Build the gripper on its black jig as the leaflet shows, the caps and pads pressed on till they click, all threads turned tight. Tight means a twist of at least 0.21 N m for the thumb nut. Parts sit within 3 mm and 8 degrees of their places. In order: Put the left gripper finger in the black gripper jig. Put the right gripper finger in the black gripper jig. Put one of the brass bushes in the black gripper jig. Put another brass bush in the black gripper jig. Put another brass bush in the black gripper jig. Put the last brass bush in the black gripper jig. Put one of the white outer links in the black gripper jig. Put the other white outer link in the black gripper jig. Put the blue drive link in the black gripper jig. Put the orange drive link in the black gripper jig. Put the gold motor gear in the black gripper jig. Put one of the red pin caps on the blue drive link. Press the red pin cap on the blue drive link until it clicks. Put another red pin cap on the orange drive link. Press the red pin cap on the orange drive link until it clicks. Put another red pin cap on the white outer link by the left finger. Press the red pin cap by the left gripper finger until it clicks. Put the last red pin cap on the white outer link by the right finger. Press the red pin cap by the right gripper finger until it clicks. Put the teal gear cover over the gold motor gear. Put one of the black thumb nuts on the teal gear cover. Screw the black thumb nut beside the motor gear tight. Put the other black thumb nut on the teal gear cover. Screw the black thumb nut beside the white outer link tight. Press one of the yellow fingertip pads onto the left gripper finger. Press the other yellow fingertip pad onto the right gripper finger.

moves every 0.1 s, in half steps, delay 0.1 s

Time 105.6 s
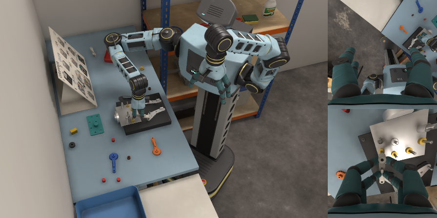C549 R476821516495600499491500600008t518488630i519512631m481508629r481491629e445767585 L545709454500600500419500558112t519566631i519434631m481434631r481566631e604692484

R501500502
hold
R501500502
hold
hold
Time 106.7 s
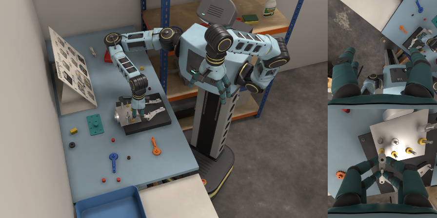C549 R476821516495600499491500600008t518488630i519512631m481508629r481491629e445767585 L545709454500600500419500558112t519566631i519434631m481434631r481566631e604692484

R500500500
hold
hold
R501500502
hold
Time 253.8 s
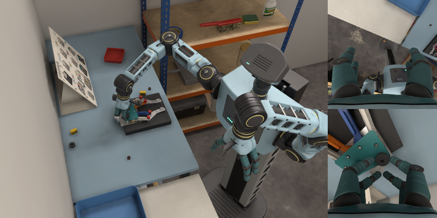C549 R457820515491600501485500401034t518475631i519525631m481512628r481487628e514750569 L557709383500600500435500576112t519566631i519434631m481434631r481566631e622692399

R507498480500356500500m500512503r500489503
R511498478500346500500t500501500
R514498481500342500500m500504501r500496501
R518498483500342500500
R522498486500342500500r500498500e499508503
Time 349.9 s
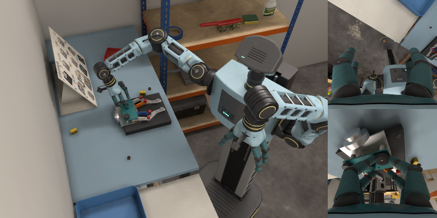C549 R458819537542591505487501599025t519479632i519521632m481518631r481481631e500748569 L565709389500600500426500567112t519566631i519434631m481434631r481566631e628692413

Rm500495500r500506500
Ri500499500m500495500r500505500
Ri500499500m500495500r500506500
Ri500501500m500495500r500506500
Rm500495500r500505500
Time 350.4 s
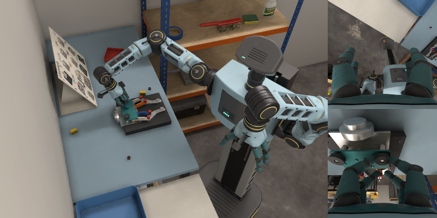C549 R458819538540591513468500595027t519479631i519522631m481511631r481489631e499748568 L566709389500600500426500567112t519566631i519434631m481434631r481566631e628692413

Rm500495500r500506500
Ri500499500m500495500r500505500
R504498503t500509497i500486496m500489494r500512494
Rt500516494i500476491m500480488r500521488
R504498503500498500500t500512496i500484495m500486492r500514492
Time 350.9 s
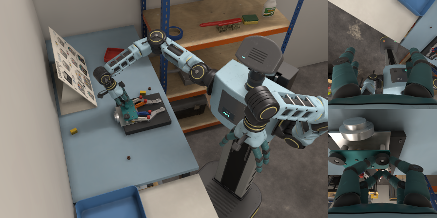C549 R458819538540591513468500595024t519480631i519520631m481506630r481495631e500748568 L566709389500600500426500567112t519566631i519434631m481434631r481566631e628692413

Ri500485494r500513492
R504498503502498499500t500512496i500484494m500486492r500514492
Rt500514495i500481493m500482490r500518490
Rt500517493i500477490m500480487r500521487
Rt499519492i500474488m500477485r500524485
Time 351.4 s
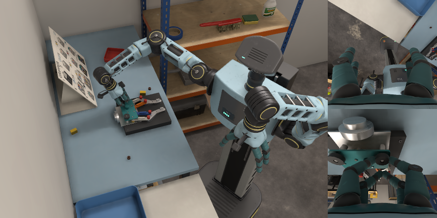C549 R458819538541590514467500594023t519480631i519520631m481505630r481495630e499748568 L565709389500600500426500567112t519566631i519434631m481434631r481566631e628692413

Rt499521491i500471486m500474483r500526482
Rt500522490i500468483m500472480r500529479
R504498503501502502500
R505498502499512503500
R504498500499528503500
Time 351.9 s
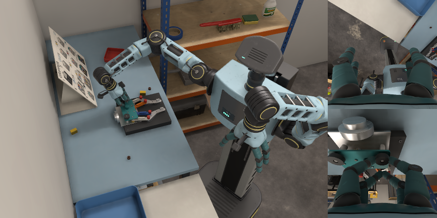C549 R458819538540591514468500595022t519481630i519519630m481505630r481495630e499748568 L566709389500600500426500567112t519566631i519434631m481434631r481566631e628692413

R503498498499546503500
R505498497500562500500
R504498495500572500500
R503498496500578500500
R502498495500580500500
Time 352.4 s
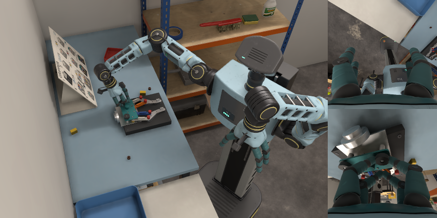C549 R458820536542591497507500600022t519481630i519519630m481505630r481495630e501746570 L565709389500600500426500567112t519566631i519434631m481434631r481566631e628692413

R502498495500580500500e520488516
R500496496500580500500
R500496496500580500500
R498496497498580501500
R498498497498582501500
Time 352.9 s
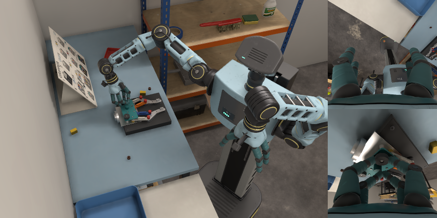C549 R457819535534591476557500582022t519480630i519518630m481506630r481497629e506743573 L566709389500600500426500567112t519566631i519434631m481434631r481566631e628692413

R498498497500582500500
R496498497500582500500
R495498496500580500500i500471485m500469479r500526481
R495500496501578502500i500473486r500525482
R503498501500480500500t500525489i500472485m500469480
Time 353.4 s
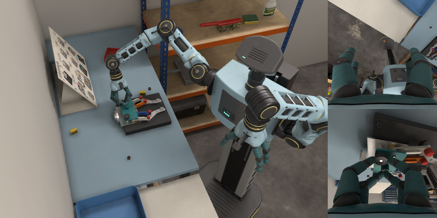C549 R456819534517590461591500541022t519479630i519517630m481508630r481498628e513737576 L566709389500600500426500567112t519566631i519434631m481434631r481566631e628692413

R506498503
hold
hold
Rt499522490i500469483
Rt500513496i500482493m500482491r500516491
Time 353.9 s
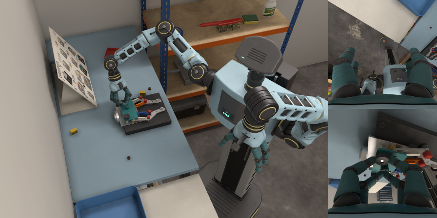C549 R456819534525590464582500557022t519481630i519519631m481506629r481497629e510739575 L565709389500600500426500567112t519566631i519434631m481434631r481566631e628692413

R505498502504500503500t500501499i500498499m500498499r500502499
Rt500498500i500502500m500502500r500498500
Rt500497500i500504500m500504500r500497500
R505500502501488502500i500501500m500498501r500502501
R506500503501466502500t500499501m500499502r500502502
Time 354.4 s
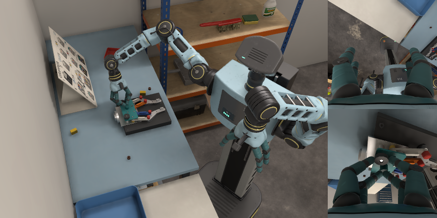C549 R457819534524591466581500558029t519476631i519522631m481508629r481493630e510739575 L566709389500600500426500567112t519566631i519434631m481434631r481566631e628692413

R506500503501444502500i500501500r500502501
R507500505502430499500m500497501r500501500
R509502504502434499500t500506498i500492498m500493496r500511495
R511504503502454499500t500507498i500489498m500492496r500514494
Rt500507498i500489497m500493496r500517493
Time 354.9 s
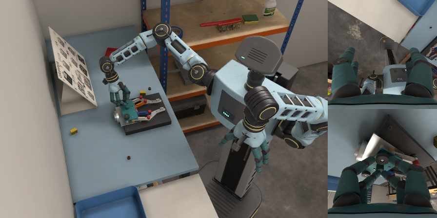C549 R457819535535591478553500585025t519478630i519519630m481505630r481493631e506742573 L565709389500600500426500567112t519566631i519434631m481434631r481566631e628692413

Rt500507498i500489497m500491496
Rt499508498i500489497m500490495r500515494
R504502500t499509497i500488496m500488494r500516492
Rt499510497i500487495m500487493r500517491
Rt500510497i500485495m500486493r500518491
Rt500511497i500484494m500485492r500519490
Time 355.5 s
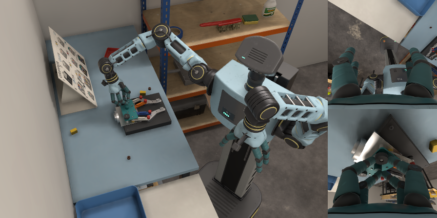C549 R457819535536591479550500587023t519479630i519518630m481504630r481494631e505742572 L566709389500600500426500567112t519566631i519434631m481434631r481566631e628692413

Rt500512496i500483493m500484491r500520489
Rt500513496i500482493m500482490r500521488
R504504500500502500500i500480492r500523487
R505506497500504500500t500514495i500479491m500480488
Rt500515495i500478491m500479488r500525486
Rt500516495i500477490m500478487r500525485
Rt500516494i500476489m500477486r500526484
Rt500517494i500474488m500476485r500527483
Rt499518493i500473487m500475484r500528482
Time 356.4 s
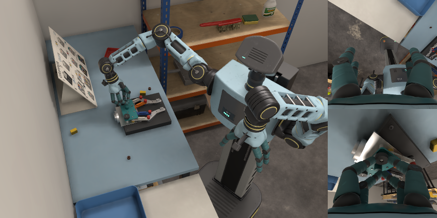C549 R457819535536591479551500586022t519480630i519518630m481505630r481495631e505742572 L566709389500600500426500567112t519566631i519434631m481434631r481566631e628692413

Ri500472486m500474483r500529481
R503506498499504498500t500519493i500471486m500473482r500530480
R503508498499510498500t500520492i500470485m500472481r500531479
R504510495499518498500i500469484m500471480r500532478
R503510496500528500500
R502510495500538500500
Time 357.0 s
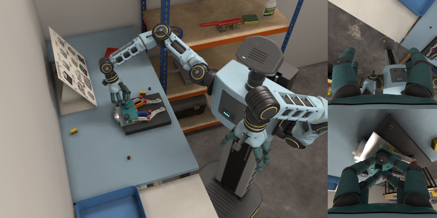C549 R457819535535590476556500583022t519480630i519518630m481505630r481496631e506742573 L566709389500600500426500567112t519566631i519434631m481434631r481566631e628692413

R502510495500542500500t500521491i500469483m500470479r500532477
R502510495502544499500
R502510495502546499500
R502510495502546499500e517492511
R499510494500546500500
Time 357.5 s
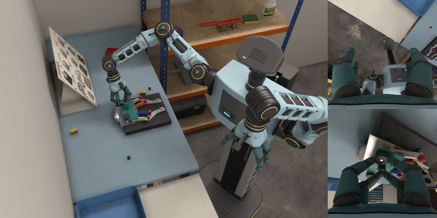C549 R457819534527591468577500564021t519479630i519517630m481506630r481496630e509739574 L566709389500600500426500567112t519566631i519434631m481434631r481566631e628692413

R500510496500542500500
R500508496499536498500
R501508497499526498500
R503508496499516498500
hold
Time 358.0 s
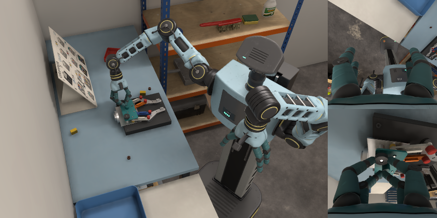C549 R456819534519591462590500543021t519480630i519517630m481505630r481495631e512737576 L566709389500600500426500567112t519566631i519434631m481434631r481566631e628692413

R503508496500504500500
hold
hold
hold
R503510496500508500500
R500510496500516500500
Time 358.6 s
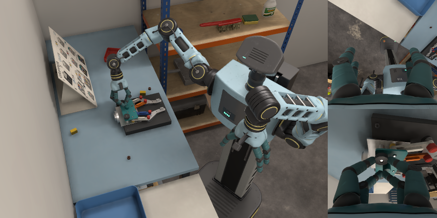C549 R456819534518591462591500541021t519480630i519517630m481505630r481495631e512737576 L566709389500600500426500567112t519566631i519434631m481434631r481566631e628692413

R500510496500528500500
R498510497500536500500
R498510497498536501500
R500508496497530499500
R501508497497520499500
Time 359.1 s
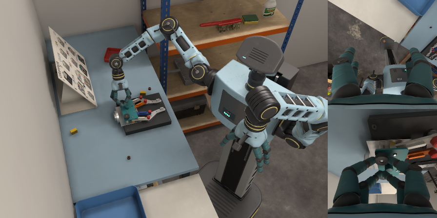C549 R455819533509591459597500523021t519480629i519518630m481505630r481495631e515734577 L566709389500600500426500567112t519566631i519434631m481434631r481566631e628692413

hold
hold
hold
hold
hold
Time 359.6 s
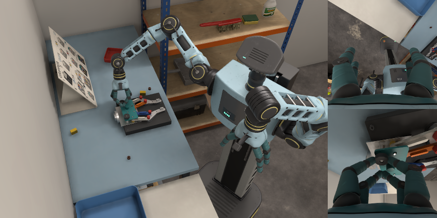C549 R455819533507591459599500517021t519480629i519518630m481505630r481495631e516734577 L566709389500600500426500567112t519566631i519434631m481434631r481566631e628692413

R501508497499508498500
R498510497499516498500
R498510497499528498500
R498508497498536501500
R498508497498536501500
R498508497497530499500t500520493i499468483
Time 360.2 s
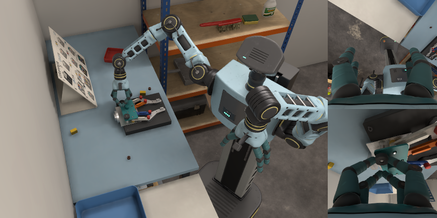C549 R454819533501591458600500502021t519480629i519518630m481505630r481495631e517731577 L566709389500600500426500567112t519566631i519434631m481434631r481566631e628692413

R499508498497520499500
hold
hold
hold
hold
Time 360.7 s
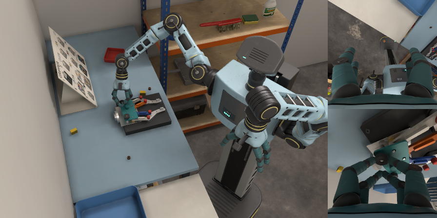C549 R454819533496591458600500491021t519480630i519518630m481505630r481495631e518730577 L566709389500600500426500567112t519566631i519434631m481434631r481566631e628692413

R499510498500508500500
R498510497500516500500
R496510497498528501500
R496510497497536499500
R495510498497536499500
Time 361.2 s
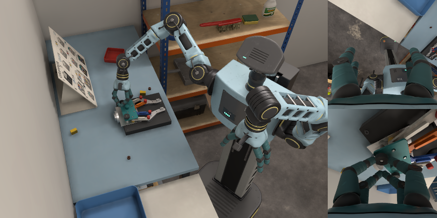C549 R454819533491591459598500479021t519480630i519518630m481505630r481495631e519728577 L566709389500600500426500567112t519566631i519434631m481434631r481566631e628692413

R496510497497532499500
hold
hold
hold
hold
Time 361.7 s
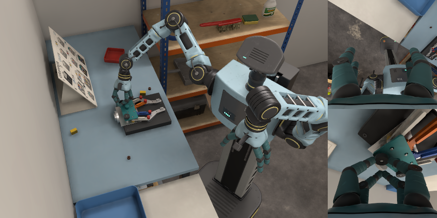C549 R453819533486591460594500466021t519480630i519518630m481505630r481495631e520726576 L566709389500600500426500567112t519566631i519434631m481434631r481566631e628692413

hold
R500500500500500500500i499468482
hold
Ri499468482
Ri499468482
R501500502500500500500i499468482
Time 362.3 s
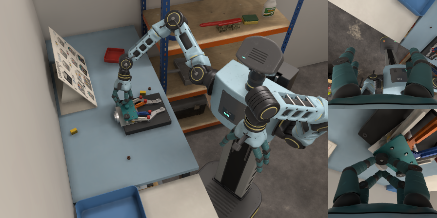C549 R453819533486591461594500466021t519480630i519518630m481505630r481495631e520725576 L566709389500600500426500567112t519566631i519434631m481434631r481566631e628693413

Ri499468482
R500500500m500471479r500531477
Rm500472479
R503498501r500530477
Rm500473479r500529477
Rm500474480
Rm500475480r500528477
R503500501t500516494i500473487m500481485r500522483
R500506500t500506498i500489496m500496495r500505495
R497510499498502501500t500499500i500501500m500507501r500493502
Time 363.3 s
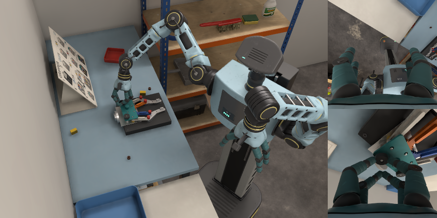C549 R453819533486591461594500466022t519480630i519518630m481506627r481495629e520725576 L566709389500600500426500567112t519566631i519434631m481434631r481566631e628692413

R497512499t500497500i500503500m500509501r500490502
R499510498t500495500i500504500m500510502r500489502
Rt500492501i500507501m500517502r500481501
Rt500496501i500509502m500515502
Rt500501501i500510502
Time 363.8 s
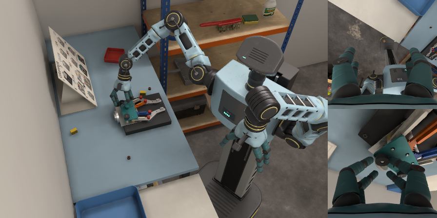C549 R453820533486591460594499465033t519472631i519522629m481523630r481476631e520726576 L566709389500600500426500567112t519566631i519434631m481434631r481566631e628692413

Ri500511502m500505501r500496500
Ri500512503m500501501r500499500
R503504498498498501500i500513503r500501500
R505506497498476501500i500513503
R510506497498446501500i500514503m500499500
R512506498501408502500i500514503r500501500
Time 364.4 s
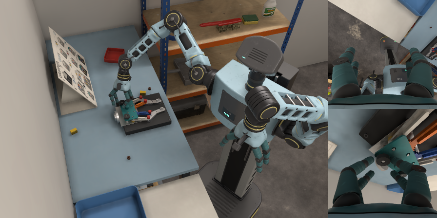C549 R452820533488591459596499471034t519475631i519525630m481527631r481473631e519728576 L566709389500600500426500567112t519566631i519434631m481434631r481566631e628692413

R516506500499376503500i500513502m500499500r500501500
R518508508499354503500i500513502r500501500
R518508515498344501500m500501501r500502500
R515510524498340501500m500507502r500501500
R512510518498338501500t500505500i500501500m500501502r500505500
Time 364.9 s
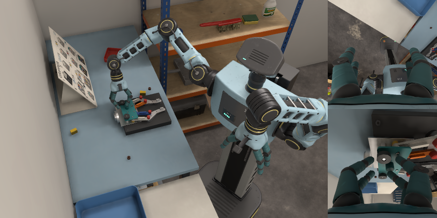C549 R456819533523590464584500554046t519475631i519537632m481521630r481474631e508740574 L566709389500600500426500567112t519566631i519434631m481434631r481566631e628692413

R508510514501338502500i500498499m500497501r500505500
R506502510501342502500t500502500r500505500
R510500510503358501500t500499500i500496499m500495500r500502500
R514502513502382499500i500495500m500494500r500502500
R513506516503420501500i500495500r500502499
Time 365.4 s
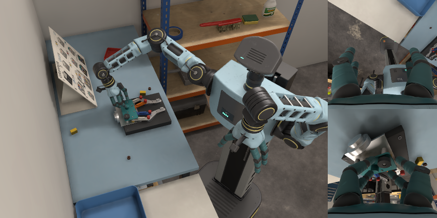C549 R456820536542591501495501600041t519478631i519535631m481518631r481468632e500747568 L565710388500600500426500567112t519566631i519434631m481434631r481566631e628692413

Ri500495500m500495500r500502499
R501508506502480499500i500495500m500495500
Ri500495500m500495500
Ri500494500m500495500
Ri500494500m500495500
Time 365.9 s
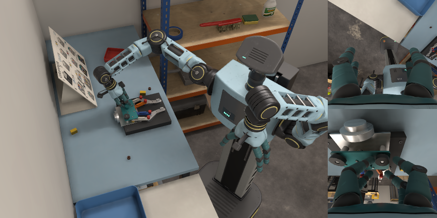C549 R457820538540591511469502595035t518477631i519528631m481511631r481469631e499748568 L566709389500600500426500567112t519566631i519434631m481434631r481566631e628692413

Ri500494500m500495500
Ri500494500m500495500
Ri500494500
Ri500498499m500499499r500501499
R503506501504500500500t500511497i500481493m500484491r500520495
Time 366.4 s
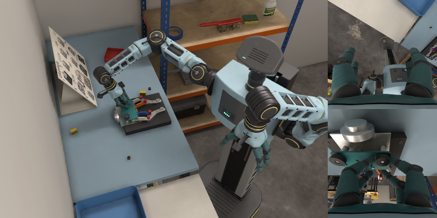C549 R457820538540591512469502595028t518477631i519522632m481505631r481469631e499748568 L566709389500600500426500567112t519566631i519434631m481434631r481566631e628692413

R505504502506498499500t500523491i500466482m500470478r500536486
R506504503t500530485i500457471m500465468r500543477
R506502503506498499500i500458472m500474476r500532481
Ri500457471m500474477r500533480
Rt501527487m500476479
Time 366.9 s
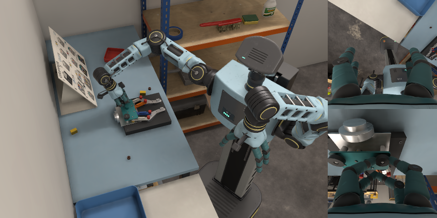C549 R457820538540590514468500595021t518481629i519519631m481491623r481483628e499748567 L565709389500600500426500567112t519566631i519434631m481434631r481566631e628692413

hold
hold
R505502502500502500500
R505500502500512500500
R507498501500526500500
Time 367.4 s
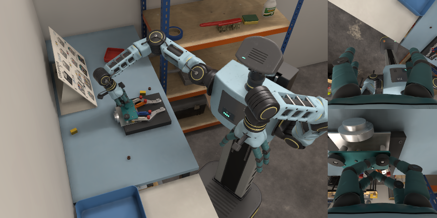C549 R458820538540590514468499595021t519481629i519519631m481490623r481482629e499748567 L566709389500600500426500567112t519566631i519434631m481434631r481566631e628692413

R507498501500546500500
R508498498501562502500e510494510
R507498496501574502500e514492513
R507498496500578500500
R504498495500580500500
